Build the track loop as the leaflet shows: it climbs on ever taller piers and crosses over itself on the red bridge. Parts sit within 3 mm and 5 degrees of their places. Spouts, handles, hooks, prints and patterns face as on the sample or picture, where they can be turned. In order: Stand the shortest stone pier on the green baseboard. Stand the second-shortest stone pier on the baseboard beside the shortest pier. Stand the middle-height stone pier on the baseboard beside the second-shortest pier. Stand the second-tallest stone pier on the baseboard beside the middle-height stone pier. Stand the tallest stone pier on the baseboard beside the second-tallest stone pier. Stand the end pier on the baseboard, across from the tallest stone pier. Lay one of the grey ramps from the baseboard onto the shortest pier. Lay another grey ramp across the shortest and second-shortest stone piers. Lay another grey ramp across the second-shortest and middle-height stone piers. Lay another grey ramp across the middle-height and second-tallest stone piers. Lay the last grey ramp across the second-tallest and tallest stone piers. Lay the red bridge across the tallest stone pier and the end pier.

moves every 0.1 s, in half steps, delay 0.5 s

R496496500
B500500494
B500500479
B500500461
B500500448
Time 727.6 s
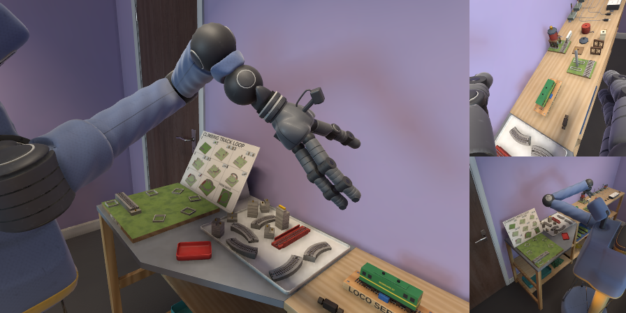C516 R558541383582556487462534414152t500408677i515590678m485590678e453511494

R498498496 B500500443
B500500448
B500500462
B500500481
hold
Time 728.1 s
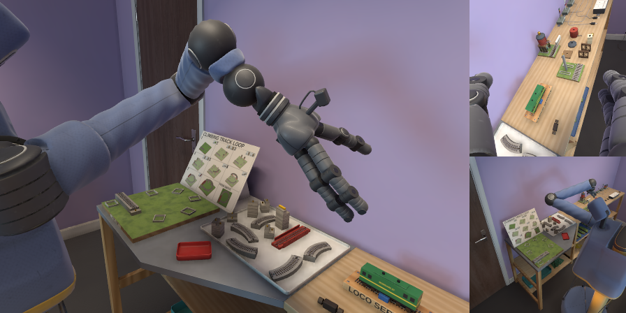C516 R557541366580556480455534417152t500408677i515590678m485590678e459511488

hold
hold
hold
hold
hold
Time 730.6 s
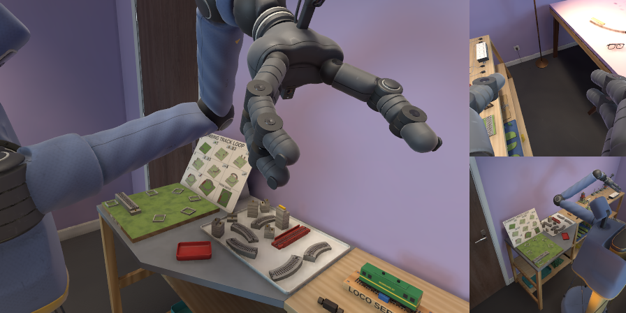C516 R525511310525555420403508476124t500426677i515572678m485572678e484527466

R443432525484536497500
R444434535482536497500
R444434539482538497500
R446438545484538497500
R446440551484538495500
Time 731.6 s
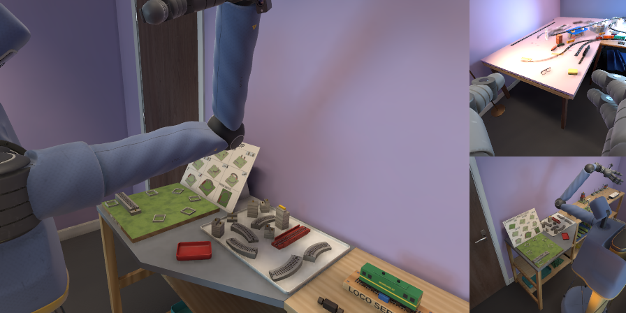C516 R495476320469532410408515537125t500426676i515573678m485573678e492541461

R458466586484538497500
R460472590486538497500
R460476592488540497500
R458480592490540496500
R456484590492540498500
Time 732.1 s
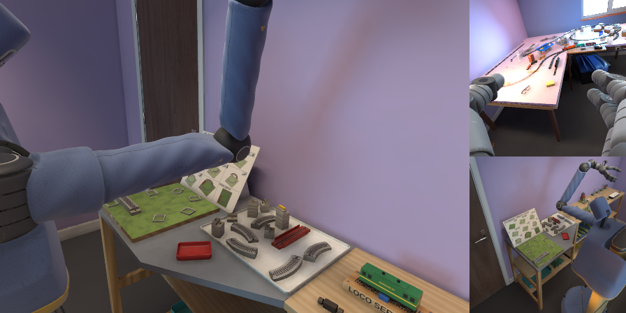C516 R483464338443522420425527561125t500426676i515573678m485573678e497550457

R457488576494536498500
R459492564496532496500e565540385
R457494558496530494500e562536377
R459498558494526494500e560532365
R463504556492524494500e557524357
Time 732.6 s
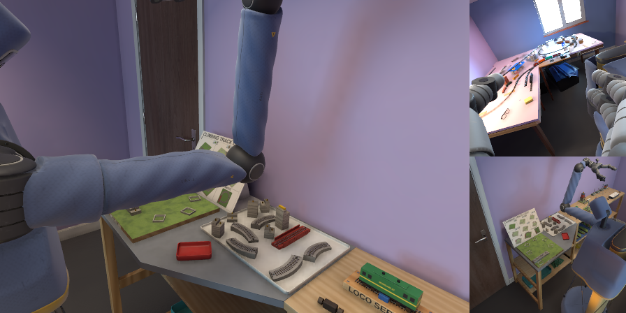C516 R472458363421516440449538577125t500426676i515573678m485573678e507561445

R465506556490524494500e553512347
R469510556490524494500e547506340
R473514555490524496500e536500332
R477520555488522497500e532494334
R480524553486524497500e520486329
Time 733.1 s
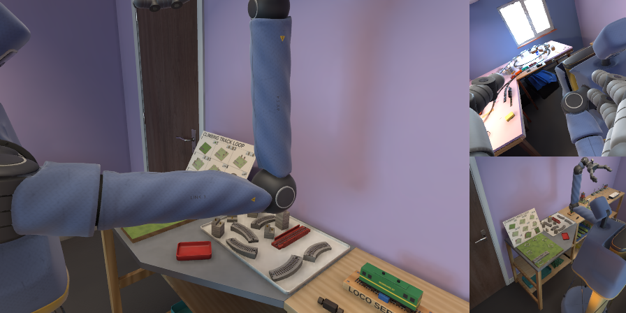C516 R462457380410517460471544585125t500426676i515573678m485573678e524569416

R486526553486524497500e514480329
R494528548486526499500e502474330
R500530548486528501500e492466328
R506534546486530501500e482460329
R512532543486530501500e474450335
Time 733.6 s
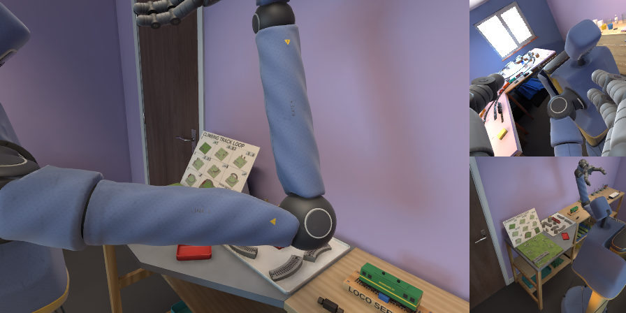C516 R456462394405518475488553584125t500426676i515573678m485573678e536569378

R518528541486532501500e464434335
R524528541486536501500e456432338
R528524543486538499500e453432358
R530520545486538497500e452434382
R528516547486538493500e458436410
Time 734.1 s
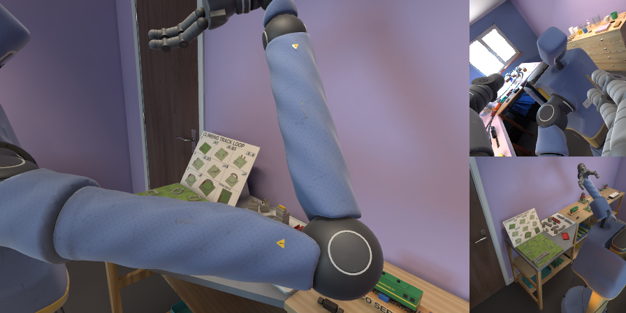C516 R456471407402516494506564576125t500426676i515573678m485573678e537560338

R524514547485536489500e465442438
R520512547483534487500e474442457
R518514549481534485500e483444477
R516518547481534483500e488446491
R516522545479534483500e488444495
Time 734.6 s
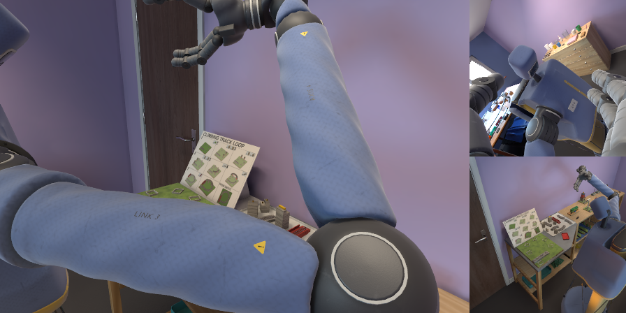C516 R464478419404517520526574562125t500426676i515573678m485573678e529544305

R516526543477532483500
R516530539477532481500
R518534537477532481500
R520536535477530481500
R521540531477530481500
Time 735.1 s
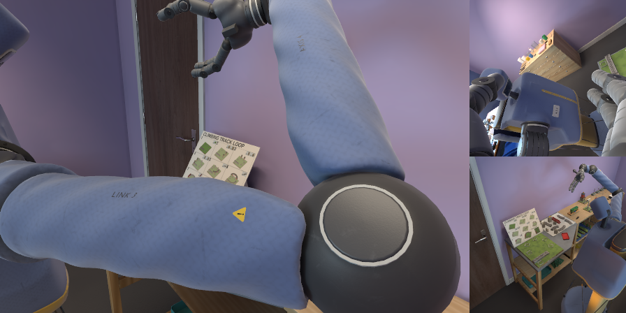C516 R470483432415532541549578539125t500426676i515573678m485573678e525530299

R525544529477530481500
R527546525477530481500
R529546523477530481500
R533548520477530481500
R535550518477530479500e489454515
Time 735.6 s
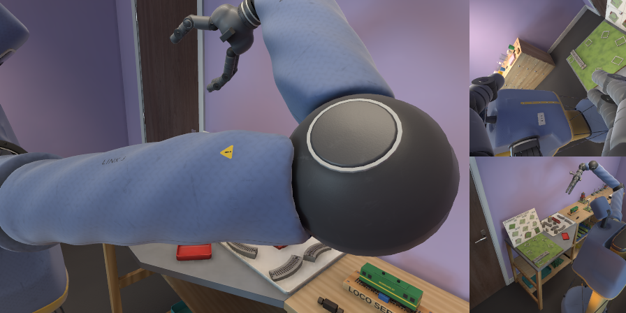C516 R477493443433552553565575508125t500426676i515573678m485573678e523515301

R537552516477528479500e480444505
R539552514479528479500e472436501
R541552512479530479500e470434499
R543552510481530477500e468434503
R544556508481530477500e464430506
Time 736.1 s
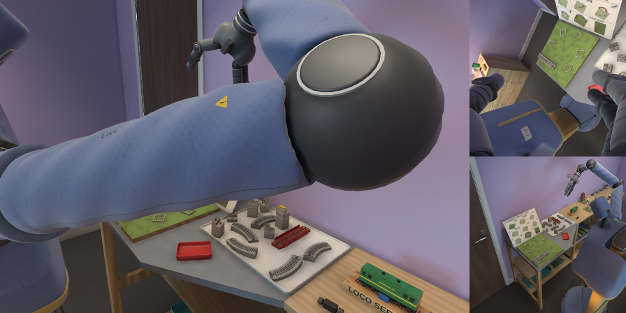C516 R486507449456571554573564476125t500426676i515573678m485573678e521505307

R546558508481528477500e465430514
R549558510483528475500e473438525
R549558512483528473500e482450535
R549562512485528473500e478446539
R551564512485528473500e484452547
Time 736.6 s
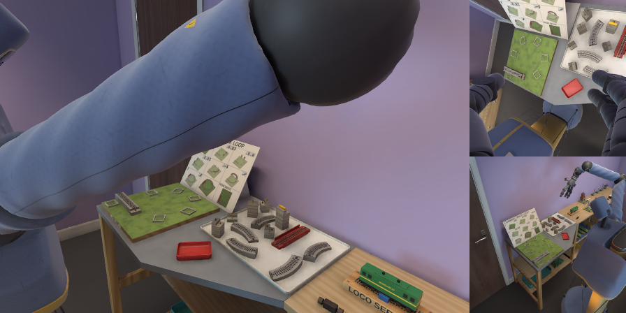C516 R498522452483586548573544447125t500426676i515573678m485573678e515488309

R547566516489526472500e497468556
R545572522493524470500e507482564
R537566522495522472500
R529554519495518476500
R521540515497512482500
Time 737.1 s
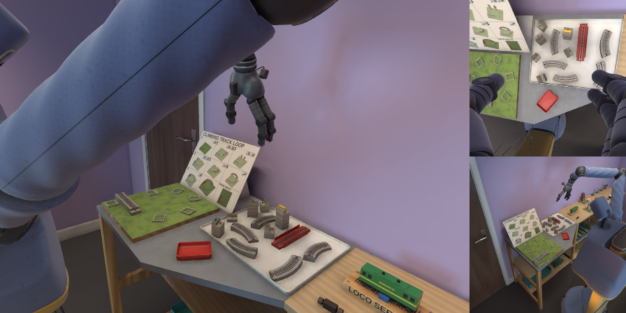C516 R512539455511593535563520425125t500426676i515573678m485573678e508472316

R513526511499508488500
R506512506500504492500
R500504502
hold
hold
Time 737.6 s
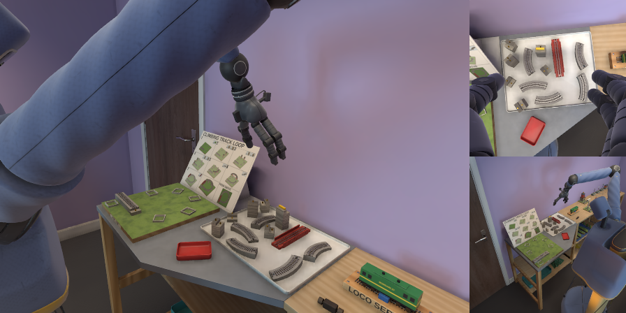C516 R524556459537590524550502413125t500426676i515573678m485573678e508466333

hold
hold
R496496500
R494494500
hold
R494496500
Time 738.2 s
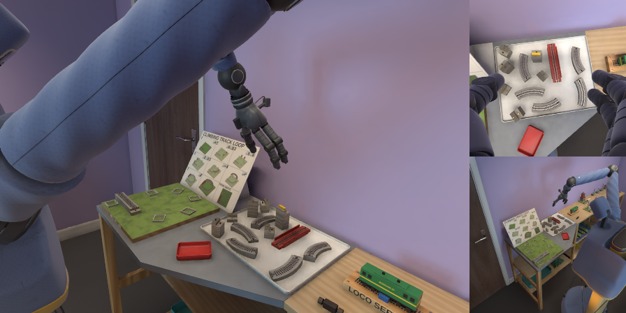C516 R526559461541588522548500412125t500426676i515573678m485573678e509466338

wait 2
R498506502498498500500t500508500i500495500m500495500
R500518504496496500500t500515500i500488500m500488500
R502536506492490502500t500512500i500488500m500488500e513514513
R502548510488486503500i500488500m500488500
R505560512484480503500t500502500i500488500m500488500
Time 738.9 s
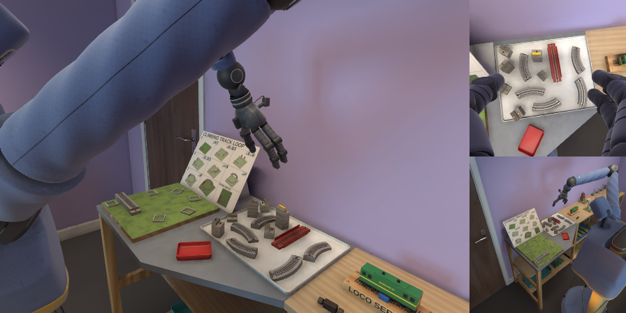C516 R525559460541588522548500412125t500426676i515573678m485573678e509465338

R507568512482476505500t500503500i500488500m500488500
R507570512480472507500t500506500i500488500m500488500e524528533
R506568510480472507500t500509500i500488500m500488500e520524537
R507564512480470507500t500509500i500488500m500488500
R505562512482470507500t500511500i500488500m500488500
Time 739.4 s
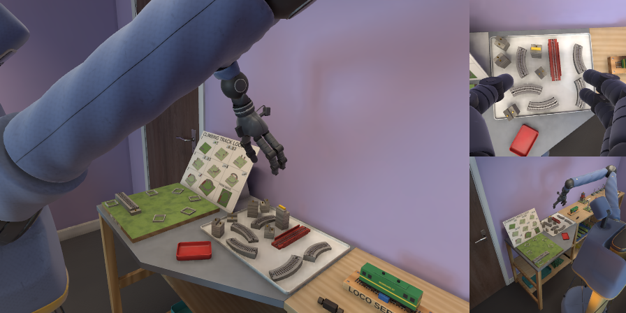C516 R526568462538590519555494417097t500439676i515558678m485558678e511467342

R505564512482470509500t500512500i500488500m500488500
R507564512482472509500t500512500i500488500m500488500
R507564512482470509500t500512500i500495500m500495500e516528545
R507566512484470509500t500512500i500495500m500495500e514528545
R505564512486472509500t500512500i500496500m500496500e516532543
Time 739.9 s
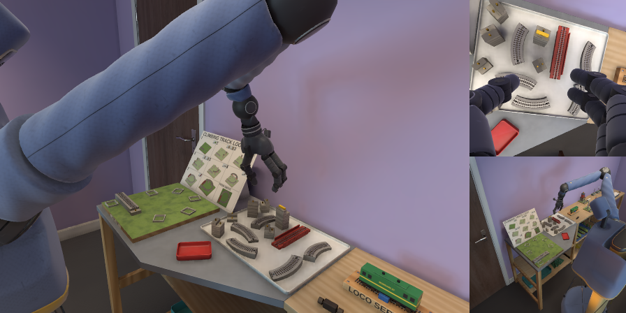C516 R529586465529595511575485436068t500449677i515540678m485540678e516473352

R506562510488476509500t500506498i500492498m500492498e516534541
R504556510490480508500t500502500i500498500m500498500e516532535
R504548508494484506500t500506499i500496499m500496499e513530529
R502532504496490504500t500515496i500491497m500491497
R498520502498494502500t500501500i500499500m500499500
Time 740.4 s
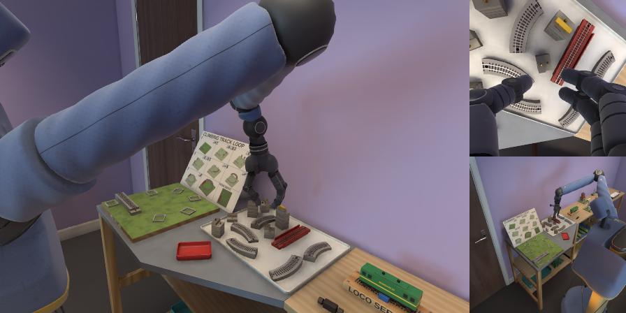C516 R531605468519598502590483461036t500468677i515527678m485527678e519480365

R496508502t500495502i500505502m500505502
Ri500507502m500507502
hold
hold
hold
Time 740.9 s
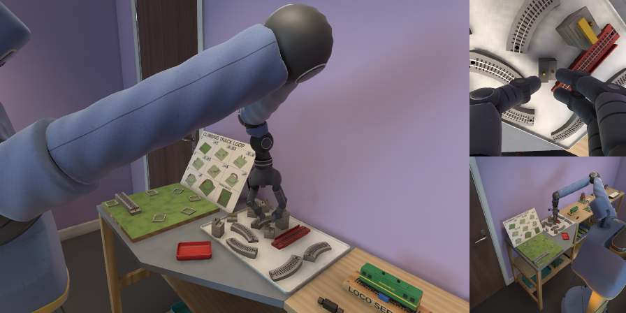C516 R532617469513599497596486475018t500479675i515520676m485520676e522486374

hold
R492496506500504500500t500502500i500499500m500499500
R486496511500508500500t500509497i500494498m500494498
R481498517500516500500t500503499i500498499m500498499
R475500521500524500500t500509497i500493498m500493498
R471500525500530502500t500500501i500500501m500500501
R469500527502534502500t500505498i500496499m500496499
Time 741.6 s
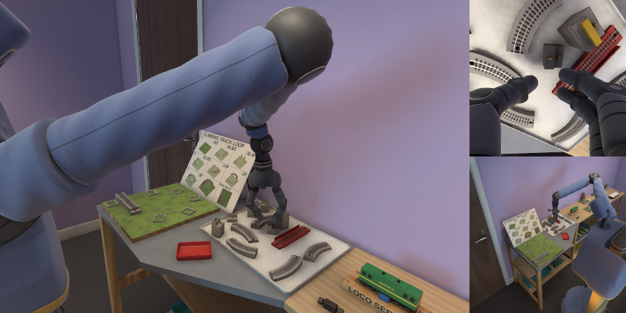C516 R532619470513599497596487476028t500474677i515525678m485525678e523487374

R467500530502538502500t500494502i500503501m500503501
R469500527500538502500i500502501m500502501
R469498525500538502500
R471500525500538500500t500498501e497512532
R473498525500538500500e497510532
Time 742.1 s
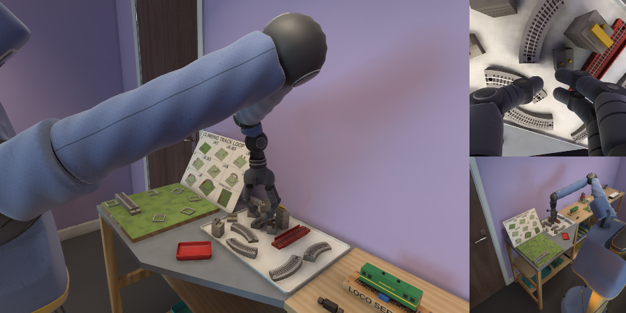C516 R527619474512599495591487460014t500483674i515519676m485519677e522488380

R471500525500538500500e499514532
R471500525500538500500e501518530
R473500523500538500500e499520530
R473498525498538500500e497516532
R471498525498540500500e497518532
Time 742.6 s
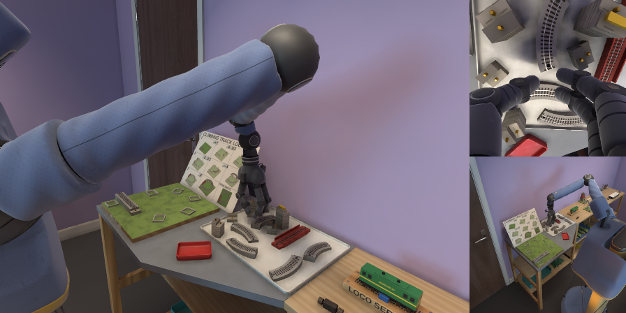C516 R519620482508599492570489429022t500477676i515521678m485521678e522491388

R469500527498538500500e494508534
R469502525498538500500e482490539
R467500528498536500500e480488541
R469500527498534498500
R473498523498528498500
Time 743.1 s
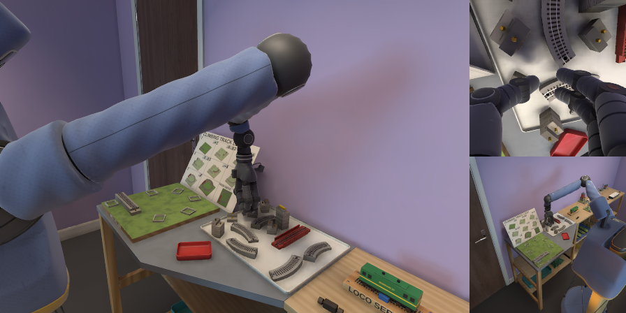C516 R512620488504599489541489409022t500477677i515521678m485521678e521494396

R477500521500522500500
R481500515500514500500
R486498511500508500500
R490496506500504500500
hold
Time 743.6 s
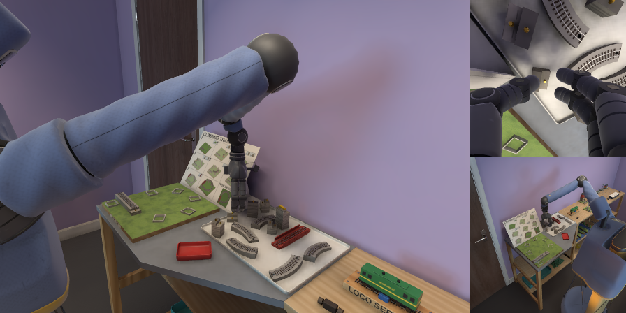C516 R505621495501599487509487401022t500477677i515521678m485521678e517493406

hold
hold
hold
R498510498
R496524496498502498500
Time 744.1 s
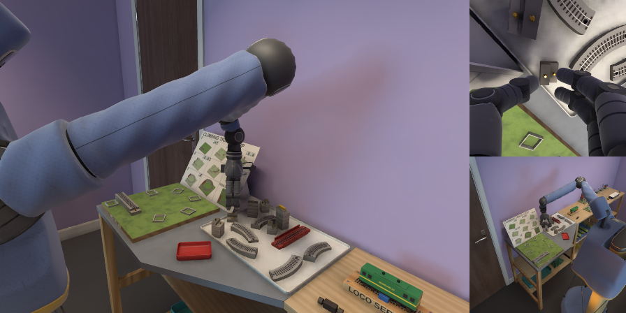C516 R501621498500599486499486401022t500477677i515521678m485521678e516495410

R496530496
R496526498
R498516496
R498506494
R497498488
R497496484
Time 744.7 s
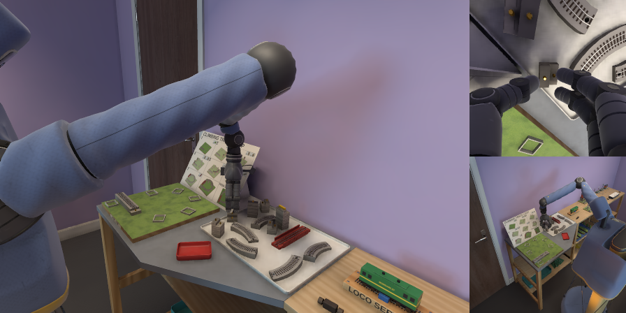C516 R501624498500599486498486401022t500477677i515521678m485521678e517497410

R497496484
R497498486
hold
hold
hold
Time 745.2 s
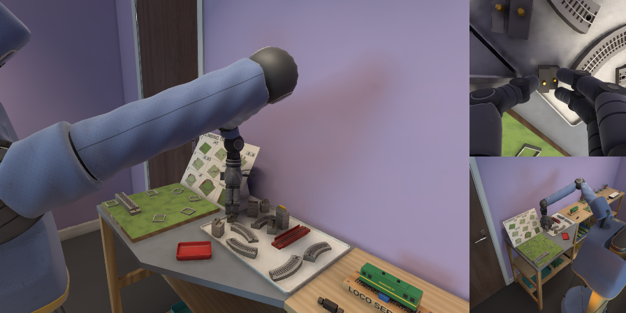C516 R501628496500599486498486401022t500477677i515521678m485521678e518499410

R496498502500502500500
R496500504
R496504504500502500500
R496510504500502500500
R496512502
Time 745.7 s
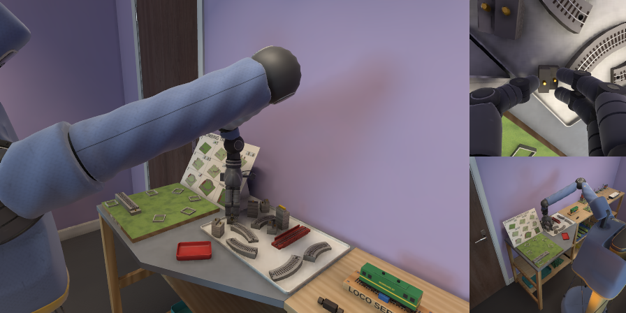C516 R501628493500599486498486401022t500477677i515521678m485521678e519499408

R498510500
hold
hold
R498500500t500505500i500496501m500496501
R498498500
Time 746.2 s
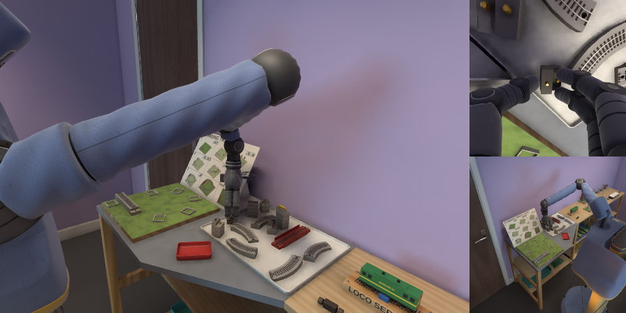C516 R501630494500599486496486401022t500477677i515521678m485521678e519500409

Rt500505500i500496500m500495500
R496498500t500500499i500494500m500494500
R496488500m500494500
R496476498502502500500t500507498i500496499m500496499e498486492
R490460498506508498500t500521493i500489495m500489495
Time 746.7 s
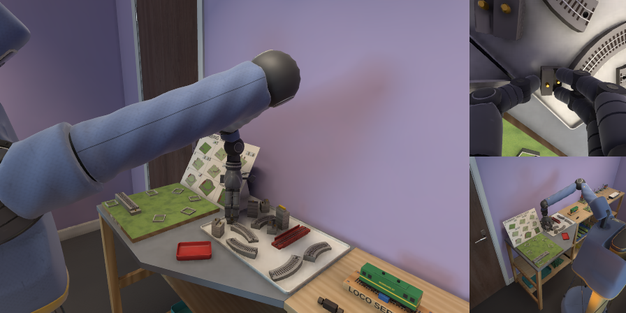C516 R501630494500599485496485401018t500479677i515520678m485520678e519501409

R482450497512516493500t500531485i500481490m500481490
R470450495518522489500t500532483i500476488m500476488
R458458494524524489500i500475488m500474488
R452466496526526489500
R452472496528526491500
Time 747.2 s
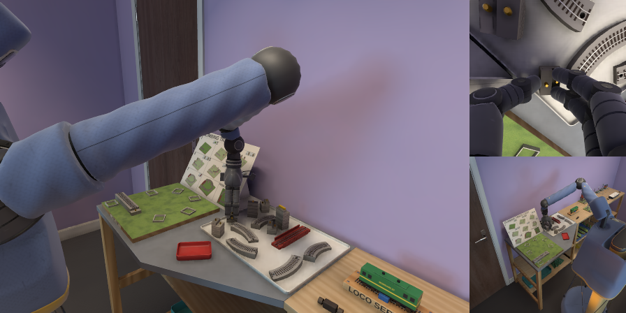C516 R501627494500599486495486401013t500480677i515516679m485516679e519499408

R450478496528526491500
R450482494526526493500
R450484494526528495500e507500474
R450486496526528499500e505500478
R448488496526528501500
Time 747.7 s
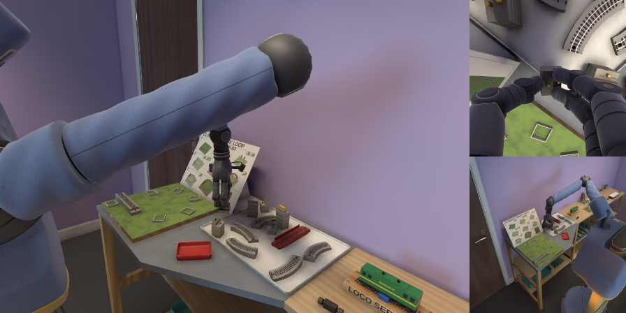C516 R494617494507600503477504403010t500483676i515516678m485516678e521494396

R446490495524530503500
R444492495520532507500
R442492497515532511500
R442494497511534516500
R442496499505534518500
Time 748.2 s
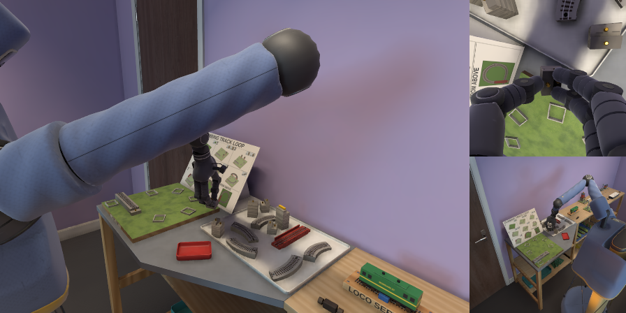C516 R480613493516595526452530418010t500483676i515516678m485516678e523493389

R444496499499532522500e491500524
R446498501493530522500e493498524
R448498500489528525500e493502524
R448500500487528525500e493508526
R450502500483528523500e497512526
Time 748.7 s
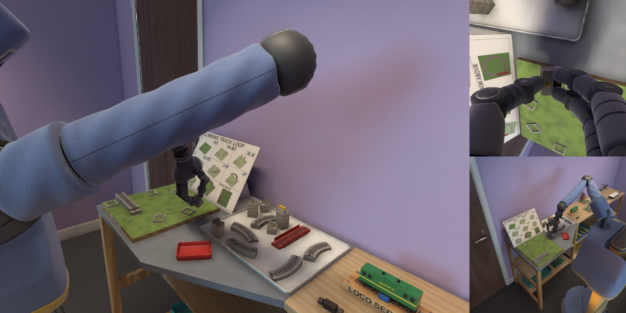C516 R466611492517592535428536441010t500483676i515516678m485516678e522493391

R452504500481526523500
R450504500481526521500
R450508500479526521500
R448512500479524519500
R450516500481522517500
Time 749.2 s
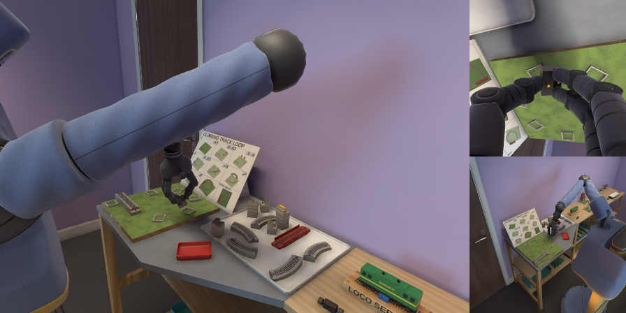C516 R452611491506597524409515461010t500483676i515516678m485516678e519492399

R458522500485518513500
R470528499488516511500
R482526501492510506500
R490520500496504502500e502516510
R496510500e500504504
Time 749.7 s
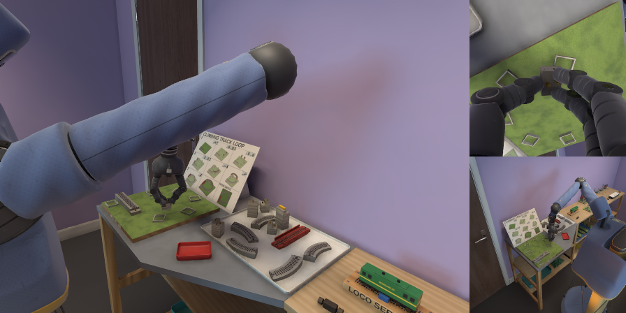C516 R439614490492599506402493483010t500483676i515516678m485516678e517497409

R496502500
R498498500t500530485i500474488m500474487
hold
hold
hold
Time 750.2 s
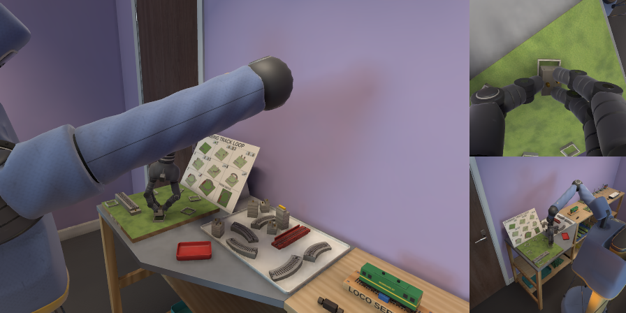C516 R434621490486599499401486494010t500483676i515516678m485516678e517504416

R498500500500500502500
R498504498500500504500
R500508496500500506500
R500510496500500506500
R500510498500500504500
R498510500500500502500
